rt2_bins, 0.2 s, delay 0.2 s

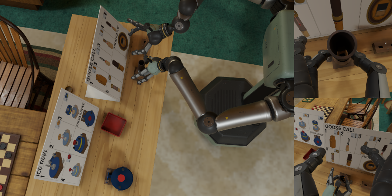R 752 -3 383, 84 19 -50, 23 -97 1, 75, tips 0 -47 145, 23 103 129, 0 45 146, -23 103 129. L 706 3 115, 64 -17 -75, -31 -95 -5, 27, tips 0 22 144, 23 -79 145, 0 -23 146, -23 -79 145. Base. Camera 691 613 1650, -1 -28 -96, -100 -7 3

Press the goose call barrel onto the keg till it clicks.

0 128 128 128 128 128 128 103 128 128 128 128 128 128 128 128 128 128 128 128 128 128 125 129 127 128 230 128 128 128 128 128 128 128 128 128 128 128 128 128 128 128
